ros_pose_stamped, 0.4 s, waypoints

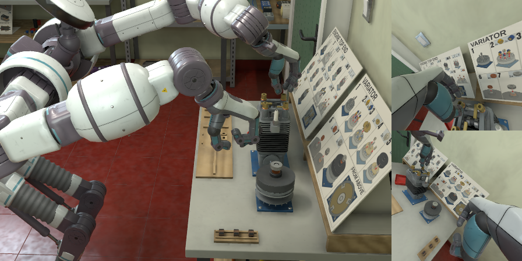R 719 -525 287, 0 0 -100, 94 34 0, 9, tips 24 37 133, 26 79 135, 9 54 93. L 876 -116 263, 4 3 -100, -82 -57 -5, 18, tips 21 -39 153, 33 -77 154, 9 -78 154. Base. Camera 686 -1513 896, -5 87 -49, 100 5 -1
right_pose: {position: {x: 0.7187, y: -0.5251, z: 0.2865}, orientation: {x: 0.576, y: 0.818, z: -0.001, w: 0.001}}
right_gripper: {position: 0.0086}
right_thumb: {thumb_x: 0.0240, thumb_y: 0.0375, thumb_z: 0.1330}
right_index: {index_x: 0.0262, index_y: 0.0788, index_z: 0.1354}
right_middle: {middle_x: 0.0088, middle_y: 0.0541, middle_z: 0.0927}
left_pose: {position: {x: 0.8764, y: -0.1158, z: 0.2632}, orientation: {x: -0.887, y: 0.461, z: -0.011, w: 0.023}}
left_gripper: {position: 0.0179}
left_thumb: {thumb_x: 0.0212, thumb_y: -0.0392, thumb_z: 0.1527}
left_index: {index_x: 0.0334, index_y: -0.0773, index_z: 0.1544}
left_middle: {middle_x: 0.0093, middle_y: -0.0776, middle_z: 0.1542}
base: {forward: 0.0000, left: 0.0000, turn_left: 0.000}

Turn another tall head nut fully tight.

right_pose: {position: {x: 0.7186, y: -0.5249, z: 0.2868}, orientation: {x: 0.576, y: 0.818, z: -0.001, w: 0.001}}
right_gripper: {position: 0.0090}
right_thumb: {thumb_x: 0.0242, thumb_y: 0.0375, thumb_z: 0.1331}
right_index: {index_x: 0.0258, index_y: 0.0788, index_z: 0.1353}
right_middle: {middle_x: 0.0088, middle_y: 0.0542, middle_z: 0.0923}
left_pose: {position: {x: 0.8776, y: -0.1142, z: 0.2422}, orientation: {x: -0.886, y: 0.462, z: -0.011, w: 0.023}}
left_gripper: {position: 0.0185}
left_thumb: {thumb_x: 0.0210, thumb_y: -0.0394, thumb_z: 0.1527}
left_index: {index_x: 0.0329, index_y: -0.0773, index_z: 0.1545}
left_middle: {middle_x: 0.0089, middle_y: -0.0778, middle_z: 0.1542}
